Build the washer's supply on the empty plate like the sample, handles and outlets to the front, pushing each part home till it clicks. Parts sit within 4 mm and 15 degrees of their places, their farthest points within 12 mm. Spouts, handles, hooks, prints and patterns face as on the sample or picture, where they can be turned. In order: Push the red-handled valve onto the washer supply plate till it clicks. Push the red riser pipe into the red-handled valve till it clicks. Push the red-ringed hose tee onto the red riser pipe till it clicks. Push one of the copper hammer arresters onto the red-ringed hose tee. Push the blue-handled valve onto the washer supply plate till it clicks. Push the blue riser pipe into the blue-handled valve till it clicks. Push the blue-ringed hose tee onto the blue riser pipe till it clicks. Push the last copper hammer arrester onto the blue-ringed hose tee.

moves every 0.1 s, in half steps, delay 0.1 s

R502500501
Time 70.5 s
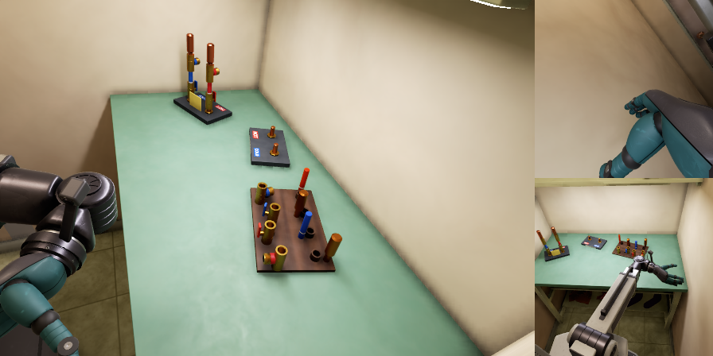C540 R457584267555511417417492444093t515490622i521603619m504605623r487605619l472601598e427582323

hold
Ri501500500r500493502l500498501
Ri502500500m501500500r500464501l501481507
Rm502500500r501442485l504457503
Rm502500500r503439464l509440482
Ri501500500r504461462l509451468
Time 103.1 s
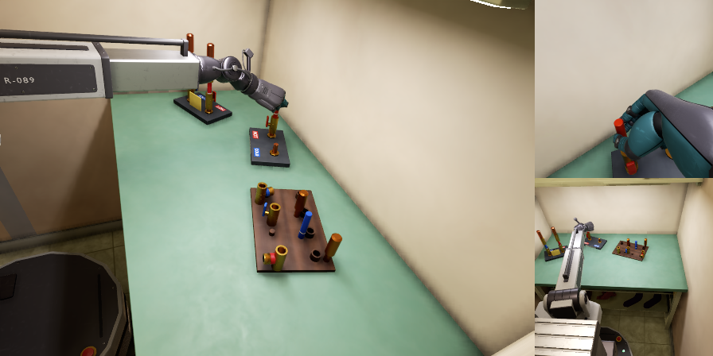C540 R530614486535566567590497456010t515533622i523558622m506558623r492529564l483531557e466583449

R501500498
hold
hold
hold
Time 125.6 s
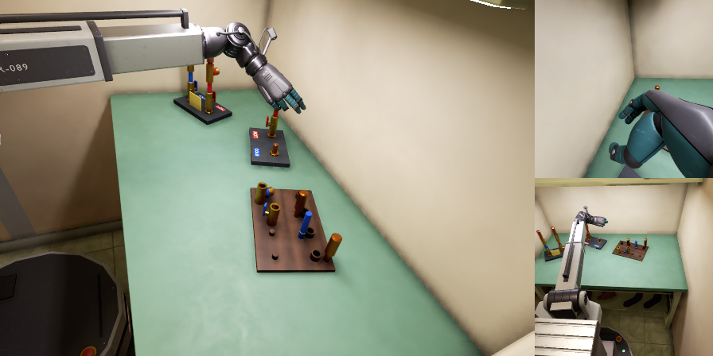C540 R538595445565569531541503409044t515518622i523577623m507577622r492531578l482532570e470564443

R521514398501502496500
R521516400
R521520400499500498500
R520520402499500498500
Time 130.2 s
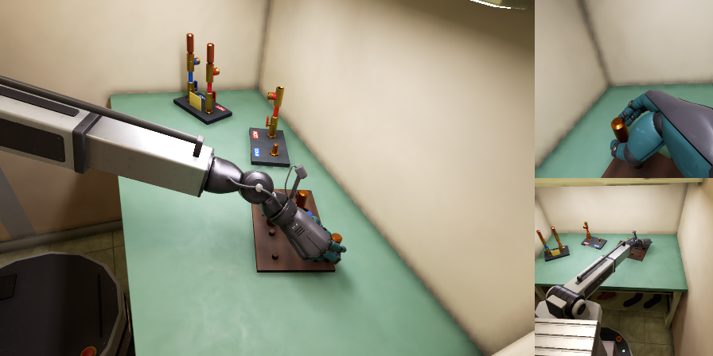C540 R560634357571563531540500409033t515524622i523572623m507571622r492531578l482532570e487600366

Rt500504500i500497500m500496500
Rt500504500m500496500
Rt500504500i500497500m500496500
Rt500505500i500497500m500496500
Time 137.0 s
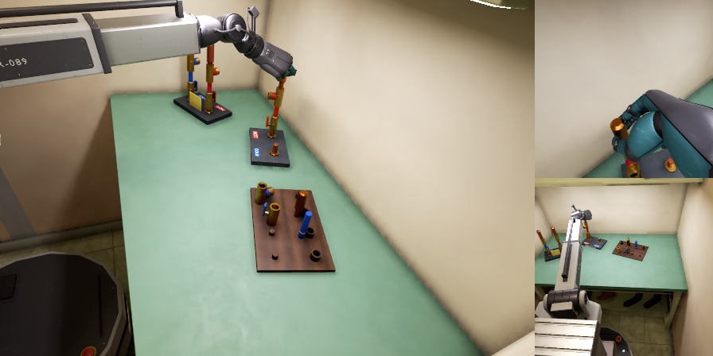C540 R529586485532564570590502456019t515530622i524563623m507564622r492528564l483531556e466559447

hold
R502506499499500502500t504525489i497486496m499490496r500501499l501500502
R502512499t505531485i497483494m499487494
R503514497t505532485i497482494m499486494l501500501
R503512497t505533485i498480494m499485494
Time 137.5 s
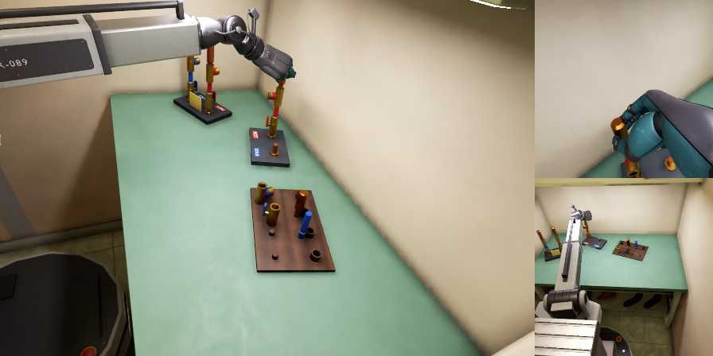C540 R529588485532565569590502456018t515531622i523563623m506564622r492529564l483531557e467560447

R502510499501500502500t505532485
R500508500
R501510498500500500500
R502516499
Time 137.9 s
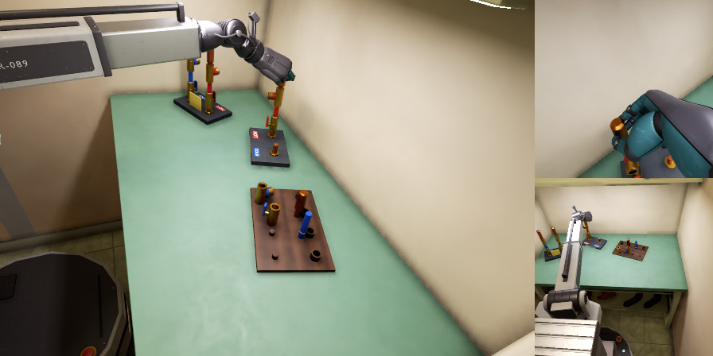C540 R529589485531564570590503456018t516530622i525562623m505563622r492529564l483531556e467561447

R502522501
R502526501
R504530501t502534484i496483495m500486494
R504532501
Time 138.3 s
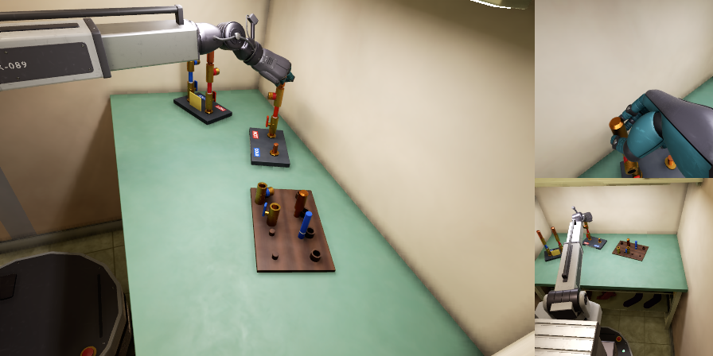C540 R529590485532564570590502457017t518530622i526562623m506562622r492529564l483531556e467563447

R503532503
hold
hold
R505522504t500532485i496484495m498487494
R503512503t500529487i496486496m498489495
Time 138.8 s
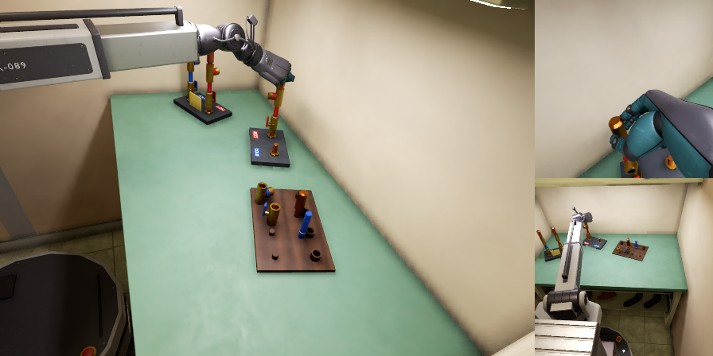C540 R529591485532563570590502457017t519530622i526562623m507562622r492529564l483531556e467564446

R503504503t499526489i496487496m498490496
R503498503t500524490
R502496501t501523491i497488497m500491497
R501496498i498489498
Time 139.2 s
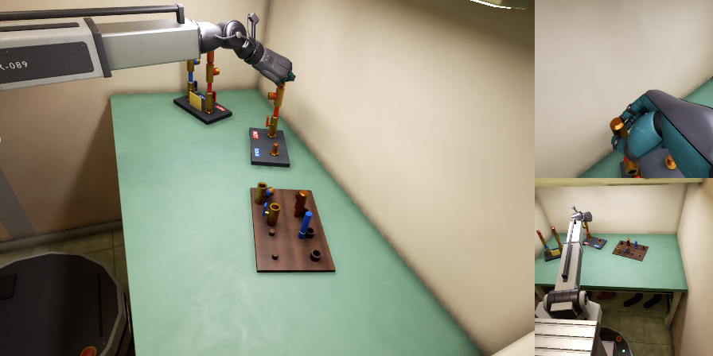C540 R529590485532564570590503457018t516530622i524563623m506563622r492529564l483531556e467562447

R501496498t503522492
hold
Rt503522492i499490498m499492497
Ri499491498
Rt503517495i499493499m500494498r500500499
R502500499t501506498i499498499m500498499
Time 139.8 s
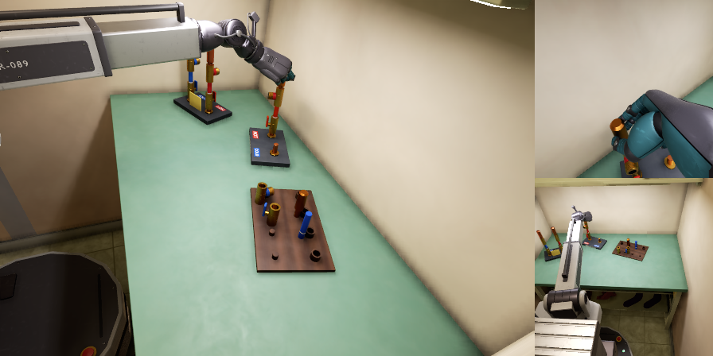C540 R529589485532565569590503456019t515529623i524562623m506563622r492529564l483531556e467561447

Rt500499500i499500500m501500500r499500500
R501502498i500501500m500501500r499500500
R501504498i500501500m500501500r500500499
Rt500500499i500501500m500502500r500500499
R502500499t500498499i500503500m500504500
Rt500494499i500510500m500508500r500500503l500499504
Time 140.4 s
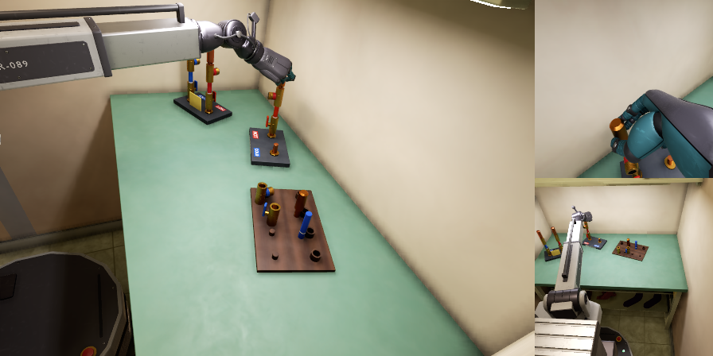C540 R529590485532564570590503456023t515527623i524564623m506564622r492529565l483531557e467562447

Rt500493500i500510500m500511501r500501507l499500505
Rt500492500i500511500m500511501r500501505l499500507
Rt500495500i500506500r500500503l500500507
Rm500503500r499502507l500501509
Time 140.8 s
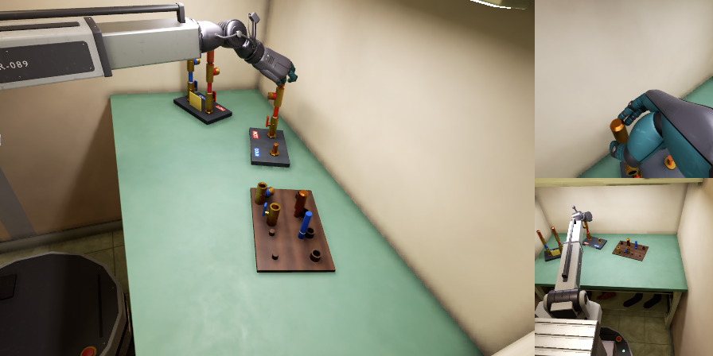C540 R530590485532565570590503456040t515520622i524574623m506575623r492530570l482531561e467562447

R500496500t500501500i500499500m500499500r499501503l501500505
R500476500t500499500i500501500m500500499r499501503l500501504
R502456494500502500500r500501502l500501502
R500452471500512500500t500499500i500501500m500501500
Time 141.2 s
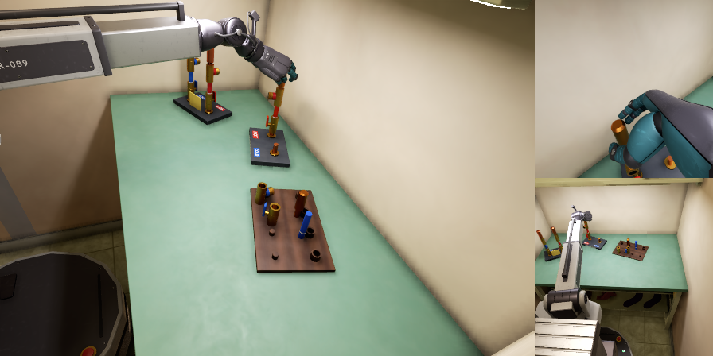C540 R529587485532565570590503456044t515518622i524577623m506577623r491531575l482531568e467560447

R495460444498524499500l501501502
R493486423498530499500r500500501
R493516409500530500500
R493532400500528500500
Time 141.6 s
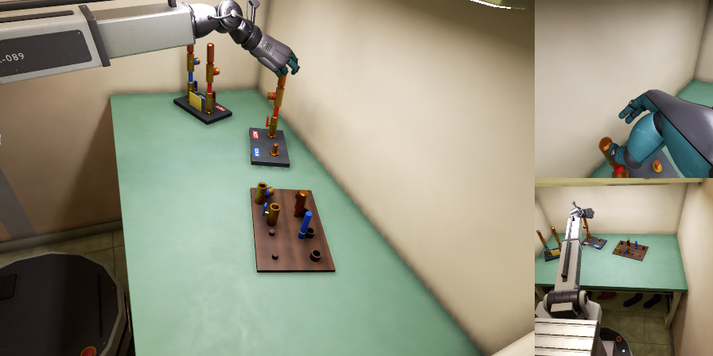C540 R529580474542565563582502443046t515517622i524578623m506578623r491532578l482532570e463553443

R493540400498526501500
R493544400498524501500
R492546404498524499500
R494548407498524499500
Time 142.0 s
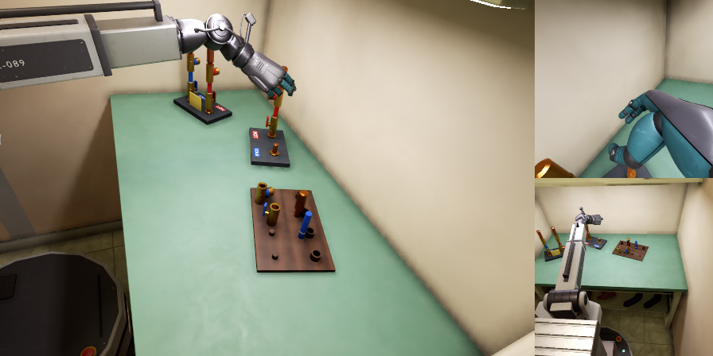C540 R527588452553565554570502428046t515517622i524578623m506578623r491532579l482532570e458560432

R496550407498522501500
R496552407498522501500
R493552409499524502500
R494552411499522502500
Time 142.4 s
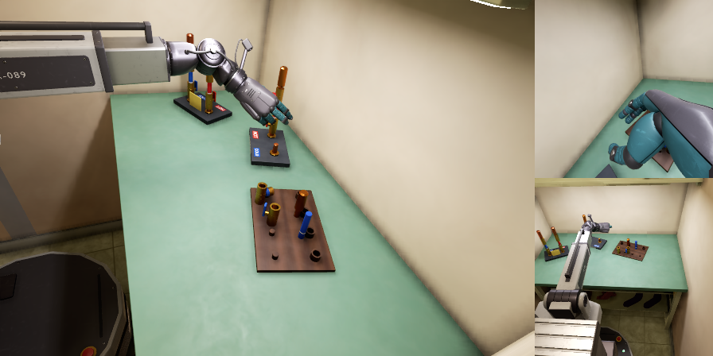C540 R526599431562566543556501417046t515517622i524578623m506578623r491532579l482532570e455569420

R495554409498522501500
R494554411498524501500
R494554411498524501500
R494556413498524501500
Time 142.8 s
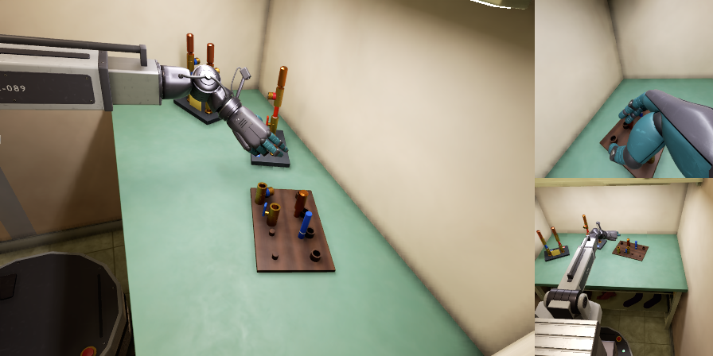C540 R524610411568566532542501409046t515517622i524578623m506578623r491532579l482532570e454579410

R495556415498524501500
R497556418499524502500
R496552428499524502500
R497542447498522501500
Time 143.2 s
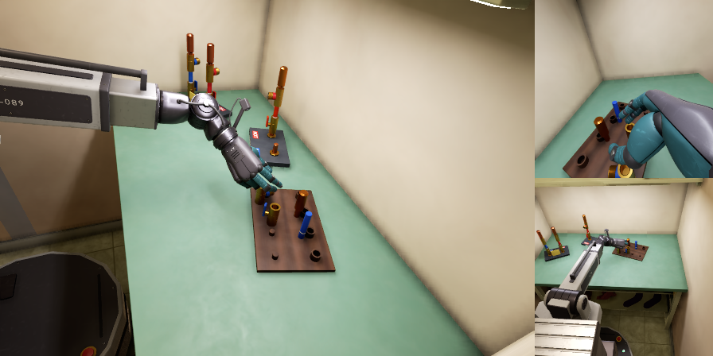C540 R523623391572567519525501403046t515517622i524578623m506578623r491532579l482532570e455589401

R499528468498518499500
R500516485500512500500
hold
hold
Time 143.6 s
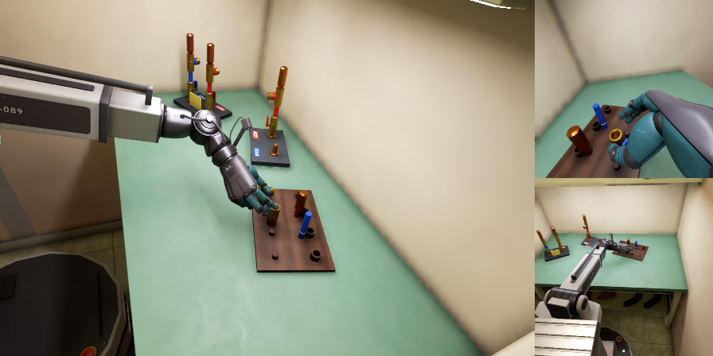C540 R523630383574567509512500401046t515517622i524578623m506578623r491532579l482532570e456594399

hold
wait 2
R501500502
hold
hold
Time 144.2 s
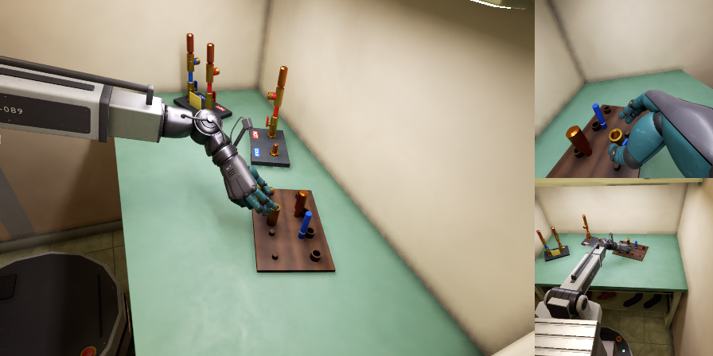C540 R523629383574567509512500401046t515517622i524578623m506578623r491532579l482532570e457594400

hold
R513514498
R524528496
R523534498
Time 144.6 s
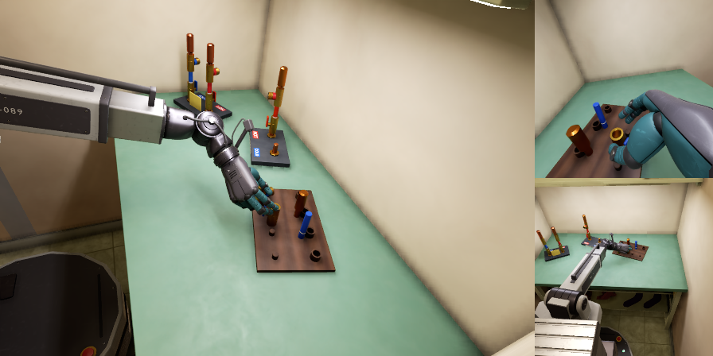C540 R524632383574567509512500401046t515517622i524578623m506578623r491532579l482532570e458595400

R515536498
R509532498
R502524501
R500514500
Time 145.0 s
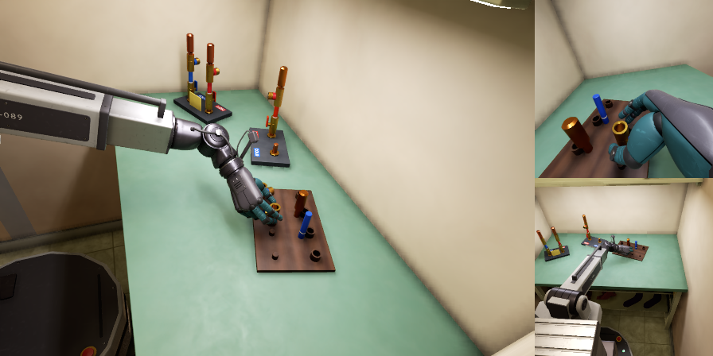C540 R527639382574567509511500401046t515517622i524578623m506578623r491532579l482532570e461601399

hold
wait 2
Rt500503500i500496500m500496500
Rt500505500i500495500m500495500
Ri500494500m500495500
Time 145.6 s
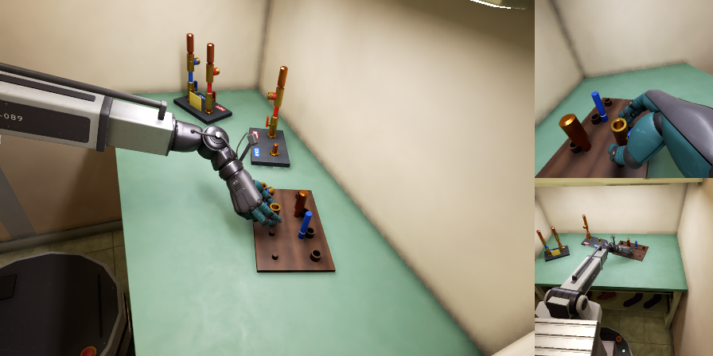C540 R527640382574567509512500401045t515517622i524577623m506578623r491532579l482532570e461603400

Rt500504500i500493500m500495500
Rt500503500i500493500m500495500
Rt500504500i500493500m500495500
Rt500504500i500493500m500495500
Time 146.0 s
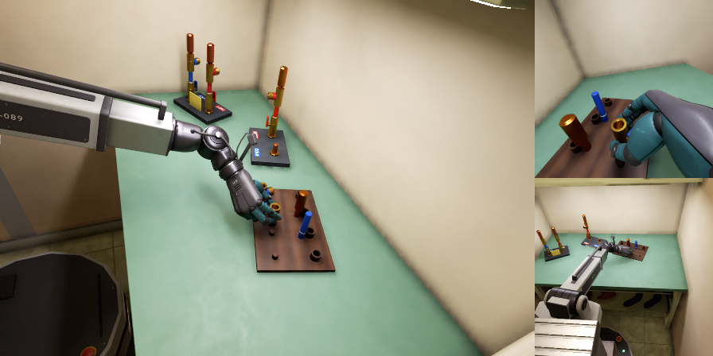C540 R527640383574567509512500401033t515522622i524569623m506571623r491532579l482532570e461603400

Rt500504500i500493499m500495500
Rt500504500i500494499m500495500
Rt499500500i500499500m500495500
Rm500495500
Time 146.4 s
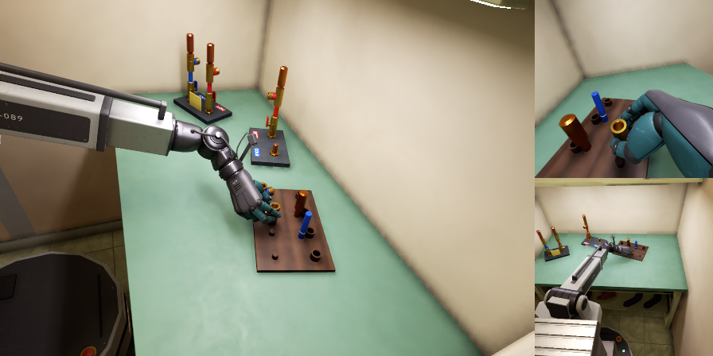C540 R527640382574567509512500401023t515525622i524562623m506565623r491532579l482532570e461603400

Rt500508498i499497500m500498499r500499499
Rt501516496i499494499m500496498r500499496l501499497
Rt502520494i498492498m500493496
Rr500499496l502499496
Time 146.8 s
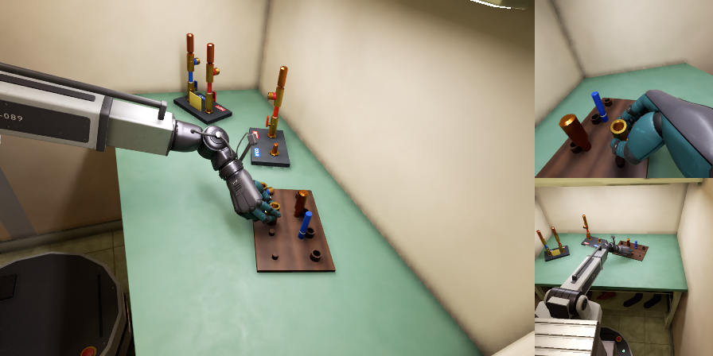C540 R527640383574567509512500401022t515526622i524562623m506563623r492531578l482532570e461603400

Rt502518494i498491497m499490496r500499496l502500496
Ri499491498r500499496l502500496
Rr500499496l501499496
Ri499492498m500491497r500499496l501499496
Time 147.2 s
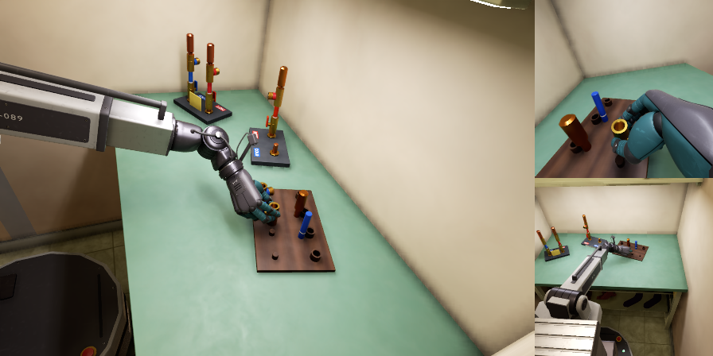C540 R527640382574567509512500401020t515527622i523561622m506563623r492530573l483531564e461603400

R502488501
R502464501r500499496l500500497
R502444513499496502500
R504432537499492502500t502519494i499493498r500499496
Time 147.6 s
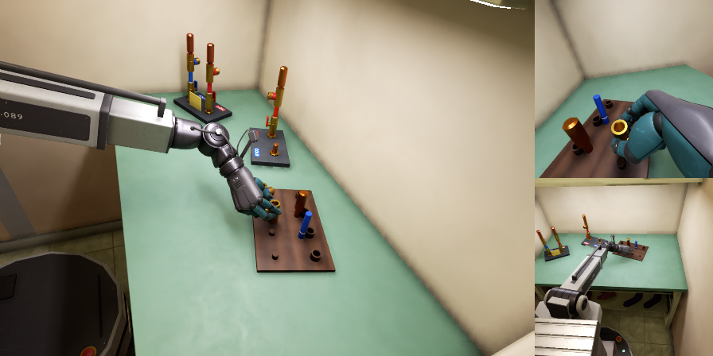C540 R527636383574567509512500401020t515527622i523560622m507563623r492529570l484530560e461600400

R509436563501490502500r500500496l500501498
R513450585501488502500
R515466600502486501500
R514478604502486501500r500500497
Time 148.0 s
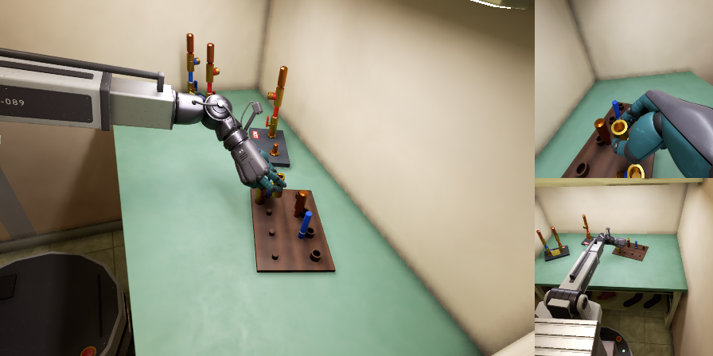C540 R529623396571569514519501402020t515527622i524560622m507563623r492528566l483531557e462588408

R512488603501486502500
R514492604501486502500
R514496604501486502500
R514500604501486502500
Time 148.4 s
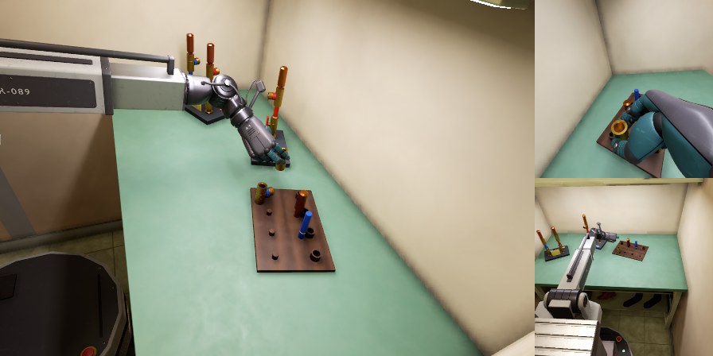C540 R531619420568570522529502404020t515527622i524560622m507563623r492528564l483531556e464585424

R513502599501486502500
R512506597501486502500
R510510582501488502500
R508514559501488502500
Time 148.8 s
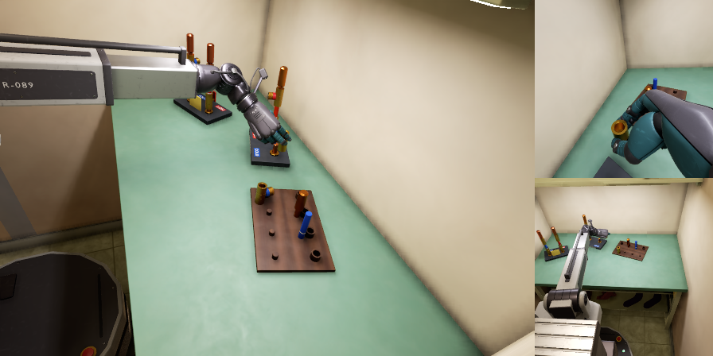C540 R534620443564571529538503408020t515527622i524560622m507563623r492528564l483531556e467584441

R507512535
R502506513500496500500
hold
hold
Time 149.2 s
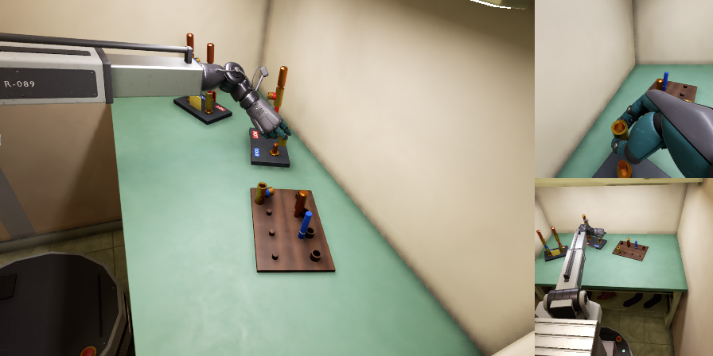C540 R535622452562571532543503410020t515527622i524560622m507563623r492528564l483531556e469586447

hold
hold
Rt504519494i499494498m499491496
R501498496
hold
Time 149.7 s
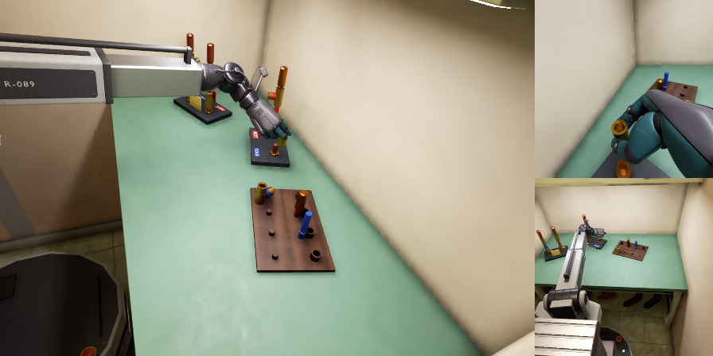C540 R535622452562571533544503410020t515527622i524560622m506563623r492528564l483531556e468586446

hold
hold
R495502509502500501500
R490504520
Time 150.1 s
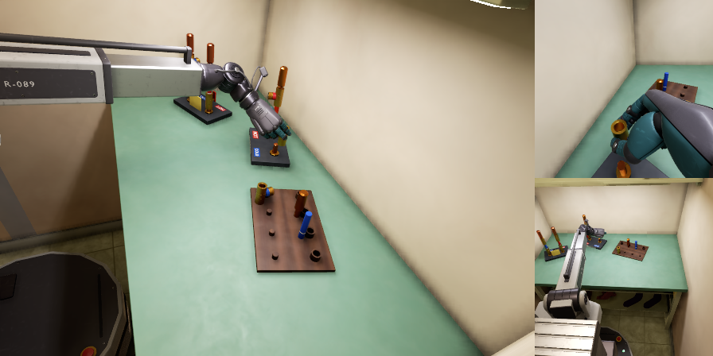C540 R535622452562571533544503410020t516526622i524560622m506562622r492528564l483531556e468586446

R489508524502500499500
R490510522504500499500
R492512514
R495514509
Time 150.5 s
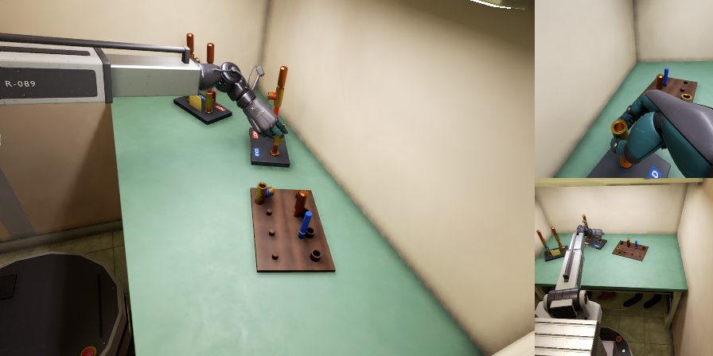C540 R532624457562570534544505410020t516526622i524560622m506562622r492528564l483531556e466588450

R499512504t501519494m500492497
R500510500
R501512498
R501514498
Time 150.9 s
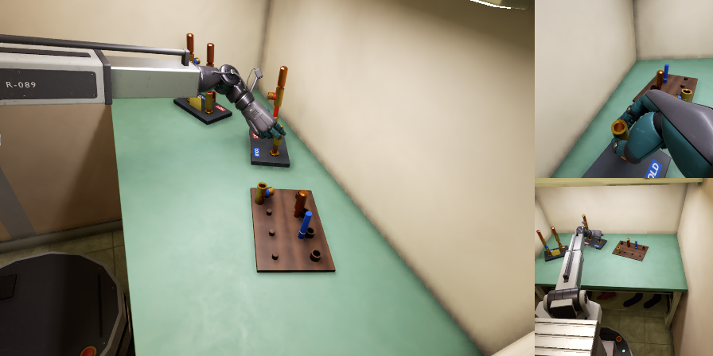C540 R532627458562570535544506410020t515526622i524560622m506562623r492528564l483531556e466590451

R501508498
hold
hold
R502506501t504528489i498490497m499487494l501500501
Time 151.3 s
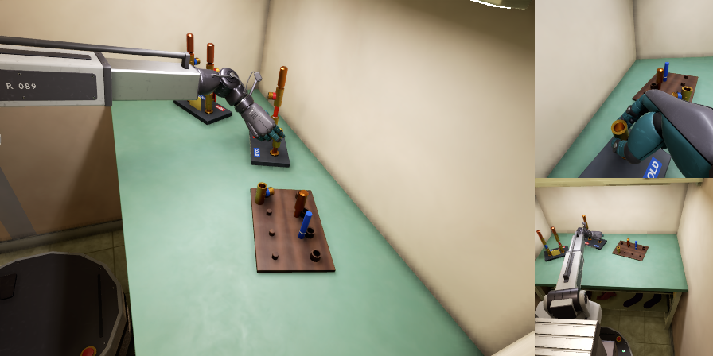C540 R531629458562570535544506410020t515526622i524560622m506563623r492528564l483531556e466592451

R502514501t505534485i498486496m499484493
R501514498501500502500m499484492
R501512498t505535484i498485495m499483492
R502510499
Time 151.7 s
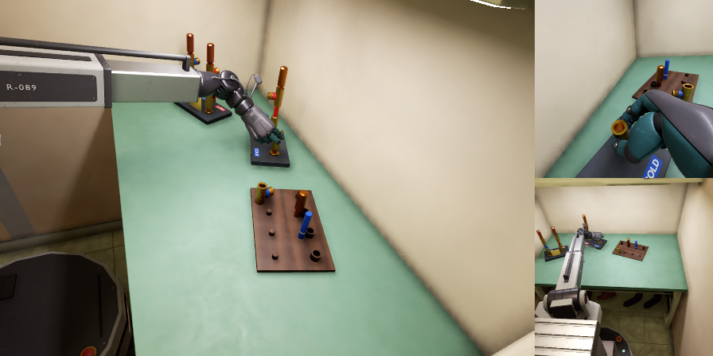C540 R532631458562571535544506410019t515527622i524559622m507562622r492528564l483531556e466593451

R502510499
R501510498
R500514500
R502520501
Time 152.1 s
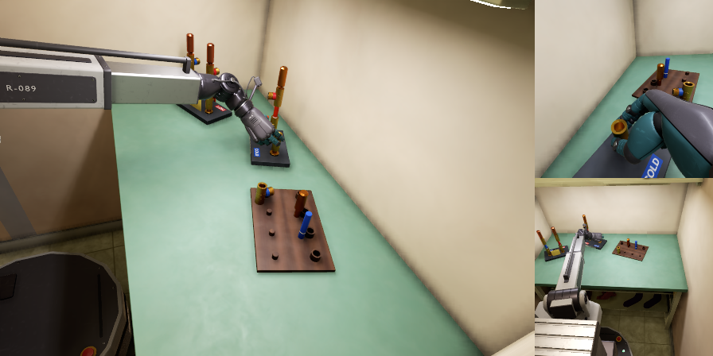C540 R532633458562570535544507410018t516527622i525559622m507562622r492528564l483531556e466595451

R502524501
R502528501t502534485i496485495
R504530501
R504530501
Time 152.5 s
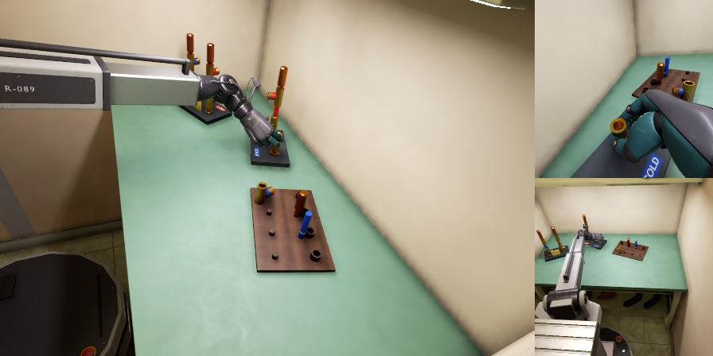C540 R531634458562570535544506410018t518528622i526559622m507562622r492528564l483531556e466596451

R504530501
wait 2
R504520501t500530487i496486495m498486494
R504512501t500527489i496488496m498487495
R504504501t500525491i496489497m498488496
